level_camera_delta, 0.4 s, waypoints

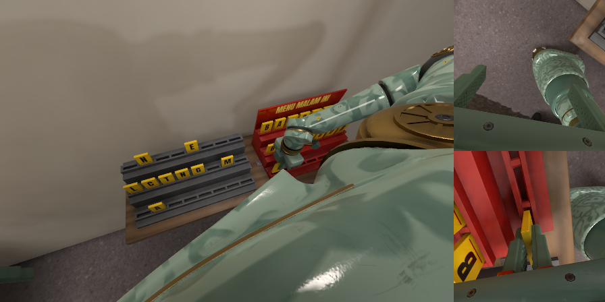R 214 580 322, 0 100 0, 32 0 -95, 8. L -428 389 -56, 0 100 0, 79 0 62, 110. Base. Head -38 56. Camera 1459, 0 83 56, 100 0 0

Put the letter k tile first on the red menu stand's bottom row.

R500506500499500499492 L500500500 B500500500
